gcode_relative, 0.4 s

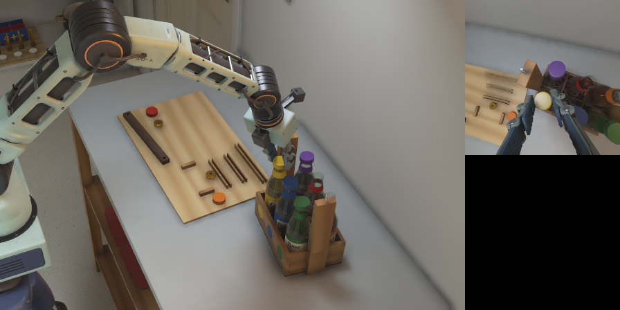R 645 -40 216, 32 19 -93, 51 -86 0, 32. Base. Camera 35 -1055 1309, 32 66 -68, 91 -41 3

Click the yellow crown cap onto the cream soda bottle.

G91 G1 X-0.7 Y-0.2 Z6.6 A0.0 B0.0 C0.0 S0.0
